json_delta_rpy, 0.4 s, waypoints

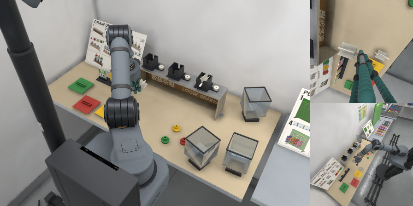R 579 375 154, 27 1 -96, -43 -89 -13, 11. Base. Camera -333 -347 1164, 60 40 -69, 55 -84 -1

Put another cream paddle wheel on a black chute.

{"arm": {"position": {"x": 73.8, "y": -86.4, "z": 92.8}, "rotation": {"roll": 0.4, "pitch": 0.0, "yaw": -2.3}, "grip": 0.00}, "base": {"forward": 0.0, "left": 0.5, "turn_left": 0.0}}
